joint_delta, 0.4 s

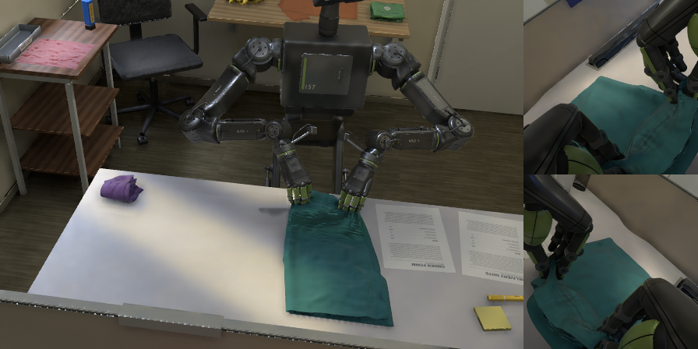R joints 46 40 -59 123 36 -70 52, 448 -63 855, 4 20 -98, 93 36 11, 2, tips 17 35 124, 22 52 126, 4 53 125, -12 46 120, -27 49 109. L joints 54 41 -68 117 38 -63 51, 465 56 847, 4 -18 -98, -90 42 -11, 2, tips 16 -33 125, 21 -50 126, 4 -50 126, -13 -47 122, -27 -49 109. Torso joints 372. Base. Camera 1911 -216 2027, -80 1 -60, -2 100 4

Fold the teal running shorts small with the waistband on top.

R526493518468539511482498t506549469i496468482m501485492r501497498l499501500 L518491517476522498500498t507450469i495530482m500515492r500500500l500500500
